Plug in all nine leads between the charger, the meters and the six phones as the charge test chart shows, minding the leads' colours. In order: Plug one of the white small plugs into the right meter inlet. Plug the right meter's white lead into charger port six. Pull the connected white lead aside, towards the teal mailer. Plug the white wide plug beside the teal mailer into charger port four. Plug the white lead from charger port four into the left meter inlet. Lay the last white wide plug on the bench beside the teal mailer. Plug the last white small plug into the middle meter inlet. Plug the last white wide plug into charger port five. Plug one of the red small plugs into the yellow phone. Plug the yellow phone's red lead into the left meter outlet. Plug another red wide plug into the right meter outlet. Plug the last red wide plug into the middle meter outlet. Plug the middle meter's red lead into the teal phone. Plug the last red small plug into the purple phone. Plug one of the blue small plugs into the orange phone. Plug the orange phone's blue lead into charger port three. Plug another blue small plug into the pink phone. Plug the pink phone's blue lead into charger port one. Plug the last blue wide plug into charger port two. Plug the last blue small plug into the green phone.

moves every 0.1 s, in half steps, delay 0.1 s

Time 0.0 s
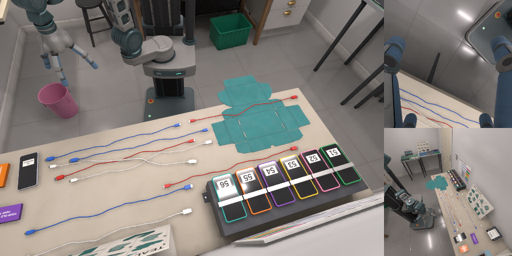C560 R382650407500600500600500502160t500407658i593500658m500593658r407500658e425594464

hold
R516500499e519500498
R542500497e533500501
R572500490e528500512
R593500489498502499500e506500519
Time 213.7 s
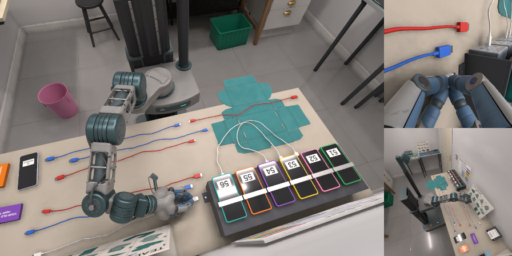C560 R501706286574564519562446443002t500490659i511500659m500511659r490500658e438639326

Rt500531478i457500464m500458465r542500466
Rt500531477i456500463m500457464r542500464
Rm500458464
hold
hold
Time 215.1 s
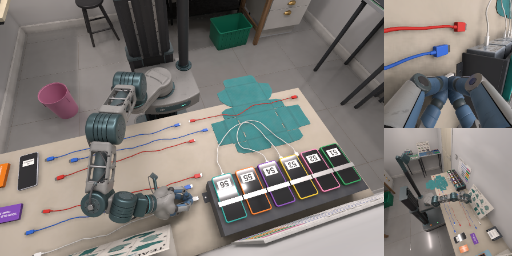C560 R501704286574564519562446443000t500491659i509500658m500509658r491500658e438638326

R493470487500498500500
R491474487e518486487
R495484493500500500500e522472491
R500492500e516480499
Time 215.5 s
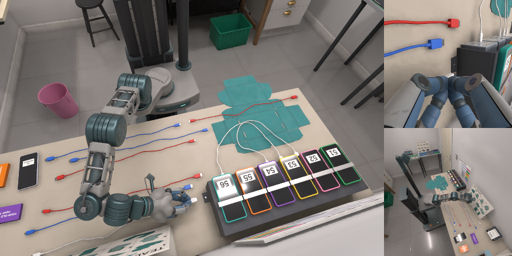C560 R499699283574564520562446443000t500491659i509500658m500509658r491500658e441635324

hold
hold
hold
R498482521
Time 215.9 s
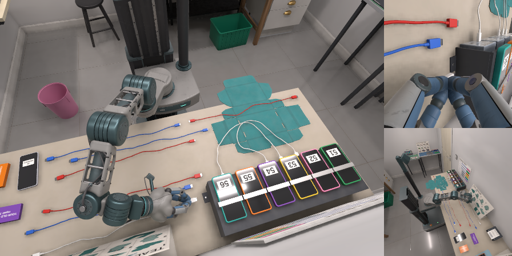C560 R499698283574564519562446443000t500491659i509500658m500509658r491500658e441635324

R494464544500498500500
R491448567499496502500
R493444580499494502500
R500450592500494500500
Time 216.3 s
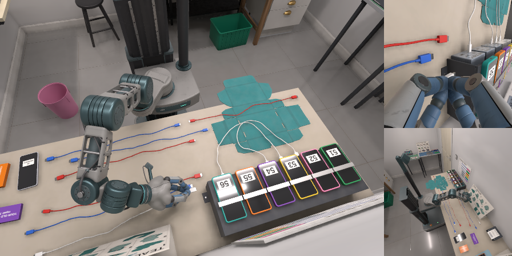C560 R498689296573565520563446445000t500491659i509500658m500509658r491500658e440619335

R508462600500492500500
R520480602502488501500
R533494599502486501500
R545504597502484501500
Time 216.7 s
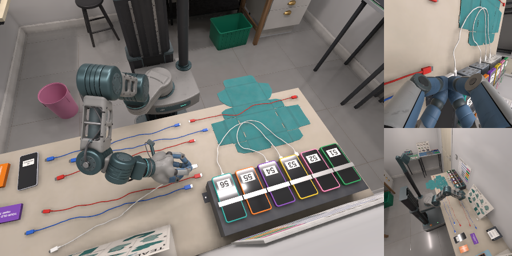C560 R502684317572565525567446449000t500491659i509500658m500509658r491500658e441606349

R551508595500482500500
R557510591500482500500
R559514588500484500500
R563520583502490501500
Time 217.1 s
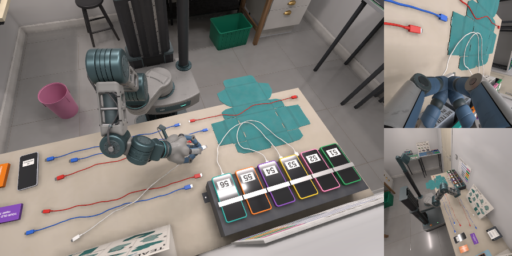C560 R513687336569565533572445457000t500491659i509500658m500509658r491500658e448602357

R562530576
R550554561500506500500
R532572543500514500500
R504568513500520500500e503516481
